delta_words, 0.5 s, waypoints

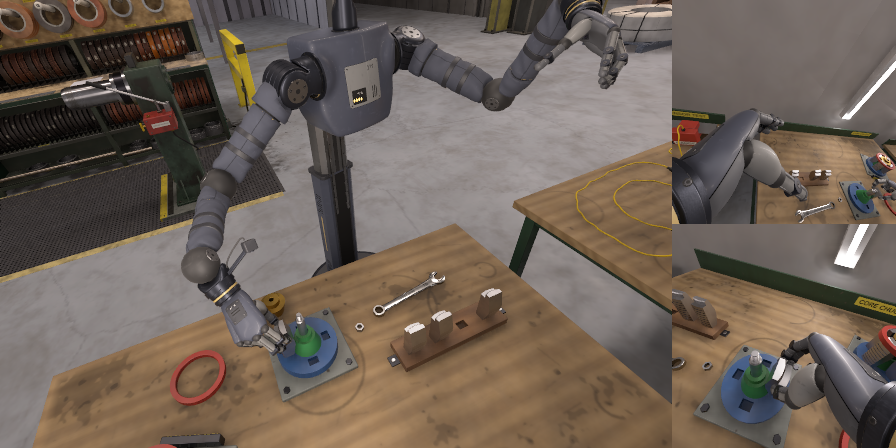R -182 611 398, 42 89 18, 39 0 -92, 30, tips 15 24 124, 23 70 125, 6 70 125, -10 43 56, -22 42 51. L 432 207 671, -66 59 -46, -56 2 83, 96, tips 15 12 123, 21 -106 124, 4 -106 125, -13 -107 122, -28 -104 102. Camera 722, -6 63 78, 99 10 0

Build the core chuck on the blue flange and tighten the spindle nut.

R down 8 tipaway 0 close 15t503526492i499487496m500487495r500499500l500500500 L away 1 tipaway 0
